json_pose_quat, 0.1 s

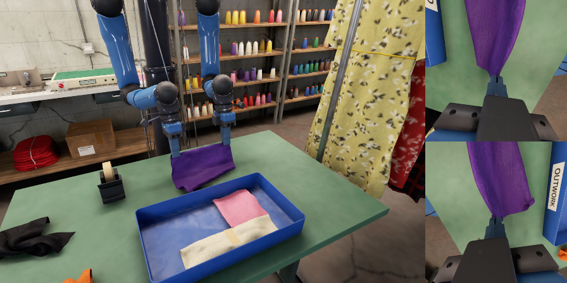R 502 -108 89, 18 0 -98, 98 0 18, 2. L 502 102 89, 18 0 -98, -98 0 -18, 2. Base. Camera 1226 -285 548, -79 36 -49, 42 91 -1
{"right": {"position": [0.502, -0.108, 0.089], "rotation": [0.063, 0.703, 0.705, 0.064], "gripper": 0.002}, "left": {"position": [0.502, 0.102, 0.089], "rotation": [0.064, -0.703, 0.705, -0.065], "gripper": 0.002}, "base": [0.000, 0.000, 0.000]}

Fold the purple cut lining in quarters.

{"right": {"position": [0.519, -0.108, 0.115], "rotation": [0.081, 0.701, 0.703, 0.083], "gripper": 0.003}, "left": {"position": [0.519, 0.102, 0.115], "rotation": [0.084, -0.701, 0.703, -0.083], "gripper": 0.003}}
